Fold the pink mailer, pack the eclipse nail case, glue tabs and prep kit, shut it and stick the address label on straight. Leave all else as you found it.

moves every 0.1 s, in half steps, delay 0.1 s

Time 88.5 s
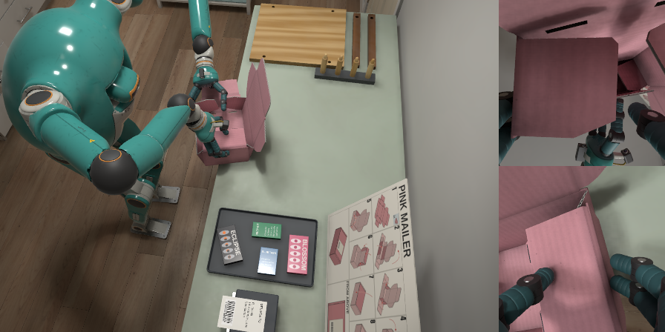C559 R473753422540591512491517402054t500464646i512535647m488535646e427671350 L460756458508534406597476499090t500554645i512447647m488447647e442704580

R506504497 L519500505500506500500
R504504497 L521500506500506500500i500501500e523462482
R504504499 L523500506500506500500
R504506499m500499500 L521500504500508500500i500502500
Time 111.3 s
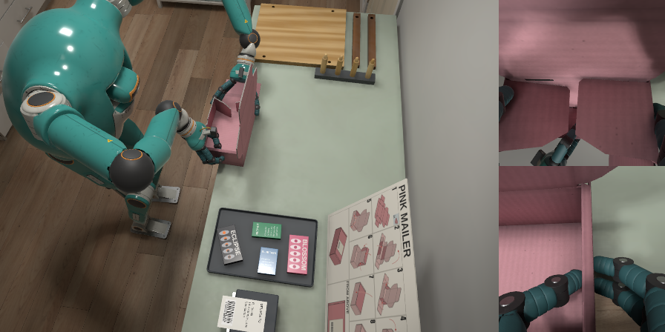C559 R469764418553585494484503401004t500495638i512516644m488516644e433680355 L483765466478559422596500473126t500574646i512427647m488414639e461679554

R494526501502498500500t500504499i500488497m500488497 Lt500494502i500511503m500511505
R496524501502498498500t500501500i500490497m500491498 Lt500490504i500516505m500515507
R496518501t500499501i500494499m500494499 Lt500487504i500518505m500518508
R498514500500500500500t500497501i500496499m500497500 Li500518505
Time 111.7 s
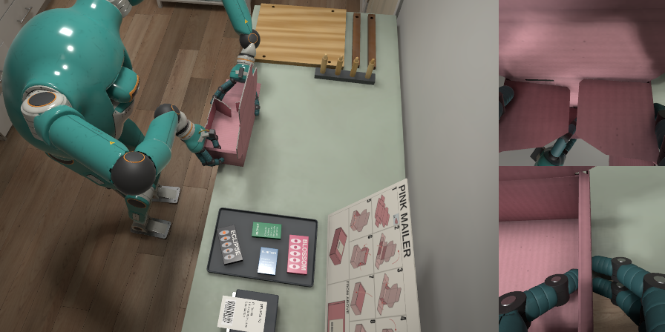C559 R468766417555583494485503401005t500493640i512515644m488515644e433682354 L483765466478559422596500473126t500574646i512427647m488415640e461679554

R500510500t500497501i500499500m500499500
R500506500502500498500t500497501i500500501m500501500 Lt500488504
Rt500501500i500497500m500498500 Lt500489504m500516507
Rt500503500m500496500
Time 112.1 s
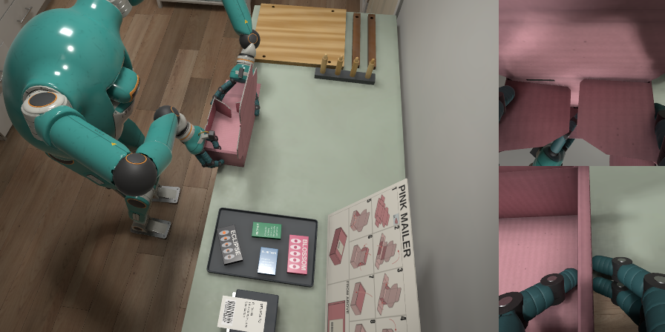C559 R468767417556583494484504401012t500488642i512517646m488518645e433683354 L483765466478558422596500473126t500574646i512428647m488416640e461679554

Rt500505498i500494498m500494499
Rt500504499 Lt500489504i500515504m500514506
Rt500501500i500495499m500495499 Lt500490503i500514504m500513505
Rt500499501i500496500m500497500
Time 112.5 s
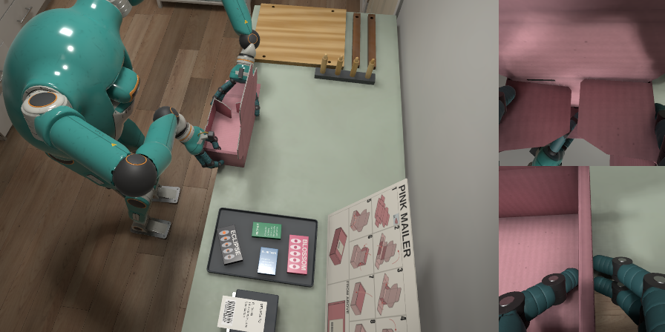C559 R468767417556583494484504401009t500491642i512517646m488517646e433683354 L483765466478558422596500473126t500575645i512428647m488416640e461679554

Rt500496501i500498500m500499500 Lt500494502i500509503m500508504
R500502500t500496502i500499500m500499500 Lt500499501i500502501m500502501
R500502500t500496502i500499500m500499500 Lt500501500i500499500m500499500
R498500498t500497501i500499500m500499500 Lt500502499i500498499m500498499
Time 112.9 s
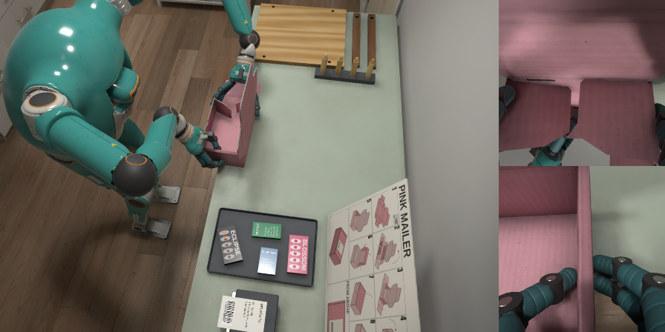C559 R468767417556583494484504401015t500486644i512518646m488518646e433683354 L483765466478558422596500474126t500576645i512427647m488415640e461679554

Lt500503498i500497498m500498498
Rt500499500i500499500m500499500 Lt500506496i500494496m500497496
R498500498 L501500504t500517488i500481487m500485490
Rt500502500 L503498518t500518486i500474482m500484489
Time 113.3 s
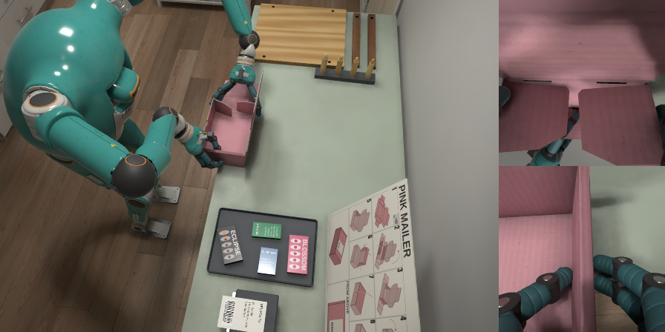C559 R467767417556583494484504401018t500483645i512518647m488518647e433683354 L483765466479559422597500475126t500581642i512422644m488410636e461679554

L504494532t500513490i500481487
L502490544t500505496i500493496m500497498
Rt500501500 L497484551504500499500i500498499m500501500
L483472552508506497500m500504503
